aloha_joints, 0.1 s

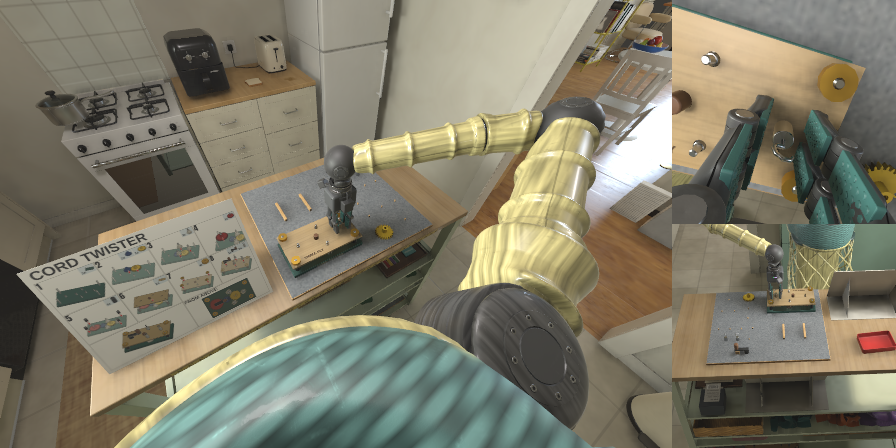R joints 111 76 57 131 -95 -77 60, 524 -361 991, 0 0 -100, -10 -99 0, 30. Torso joints 750. Base. Head -36 50. Camera 113 -47 1594, 52 -38 -76, -59 -81 0
[1.929, 1.327, 0.995, 2.289, -1.653, -1.344, 1.048, 0.27, 0.750, 0.000, 0.000, 0.000, -0.629, 0.868]

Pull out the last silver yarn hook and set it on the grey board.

[1.928, 1.326, 0.995, 2.287, -1.652, -1.343, 1.048, 0.00, 0.750, 0.000, 0.000, 0.000, -0.629, 0.867]
